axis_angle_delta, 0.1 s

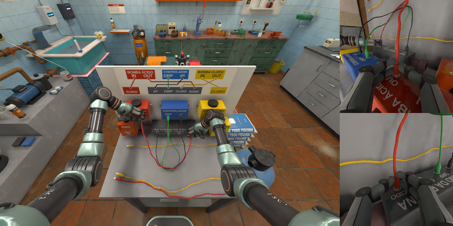R 590 -142 68, 7 42 -90, 2 90 42, 5, tips 0 -12 143, 12 8 146, -12 12 146. L 591 165 238, 6 -65 -76, 3 76 -65, 5, tips 0 12 144, 12 -9 145, -12 -11 146. Base. Head 0 46. Camera 127 1 763, 70 0 -71, 0 -100 0

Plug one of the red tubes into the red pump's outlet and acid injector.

right position: 1.4 -0.1 0.1; rotation: -0.10 -0.89 -0.44 0.6; gripper: 0.0; thumb: 0.0 3.0 -1.9; index: 0.0 -2.5 -1.4; middle: 0.0 -2.5 -1.3
left position: 1.3 -0.1 0.1; rotation: -0.07 -0.80 0.59 0.7; gripper: 0.0; thumb: 0.0 -3.0 -1.9; index: 0.0 2.4 -1.4; middle: 0.0 2.5 -1.4
base: 0.0 0.0 0.0
